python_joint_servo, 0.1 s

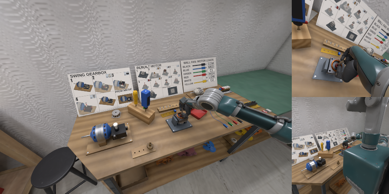R joints 82 81 -81 118 64 -60 51, 517 -297 939, 5 10 -99, 100 -9 4, 10, tips 18 29 106, 17 65 108, 6 44 74, -10 41 64, -22 40 58. Torso joints 628. Base. Head -9 36. Camera 139 -19 1365, 80 -12 -59, -16 -99 0
arm.servo_j([1.429, 1.407, -1.414, 2.063, 1.120, -1.042, 0.889])
arm.gripper.move(0.010)
arm.move_thumb(0.018, 0.029, 0.106)
arm.move_index(0.017, 0.065, 0.108)
arm.move_middle(0.006, 0.044, 0.074)
arm.move_ring(-0.010, 0.041, 0.064)
arm.move_little(-0.022, 0.040, 0.058)
torso.move(0.628)
base.move(0.000, 0.000, 0.000)
head.move(-0.157, 0.628)

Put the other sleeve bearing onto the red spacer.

arm.servo_j([1.473, 1.393, -1.369, 2.030, 1.198, -1.100, 0.821])
arm.move_thumb(0.017, 0.029, 0.106)
arm.move_index(0.018, 0.064, 0.108)
arm.move_middle(0.006, 0.044, 0.075)
arm.move_ring(-0.010, 0.041, 0.065)
arm.move_little(-0.022, 0.040, 0.057)
